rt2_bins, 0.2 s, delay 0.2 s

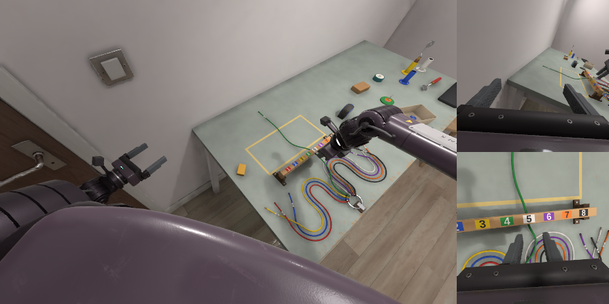R 618 -207 888, 32 3 -95, 79 -55 25, 34. L 354 396 952, 94 -33 -11, -30 -93 20, 110. Base. Camera 120 24 1494, 51 18 -84, 34 -94 0

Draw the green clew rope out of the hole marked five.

0 128 128 128 128 128 128 176 128 128 128 128 128 128 0 128 128 128
